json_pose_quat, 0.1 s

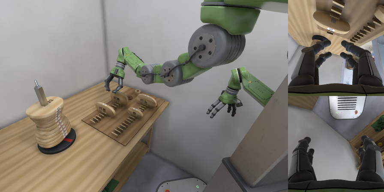R 261 -141 147, 0 0 -100, 0 100 0, 126, tips 18 -74 147, 18 74 147, -18 74 147, -18 -74 147. L 497 510 196, -48 37 -79, -42 -89 -16, 26, tips 19 21 146, 18 -21 147, -18 -20 147, -18 20 146. Base. Camera -273 480 637, 82 -20 -53, -19 -98 8
{"right": {"position": [0.261, -0.141, 0.147], "rotation": [0.000, 0.000, -1.000, 0.000], "gripper": 0.126, "thumb": [0.018, -0.074, 0.147], "index": [0.018, 0.074, 0.147], "middle": [-0.018, 0.074, 0.147], "ring": [-0.018, -0.074, 0.147]}, "left": {"position": [0.497, 0.510, 0.196], "rotation": [0.143, -0.929, 0.184, 0.288], "gripper": 0.026, "thumb": [0.019, 0.021, 0.146], "index": [0.018, -0.021, 0.147], "middle": [-0.018, -0.020, 0.147], "ring": [-0.018, 0.020, 0.146]}, "base": [0.000, 0.000, 0.000]}

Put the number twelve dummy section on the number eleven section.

{"left": {"position": [0.516, 0.492, 0.185], "rotation": [0.109, -0.973, 0.053, 0.198], "gripper": 0.025, "thumb": [0.019, 0.020, 0.147]}}
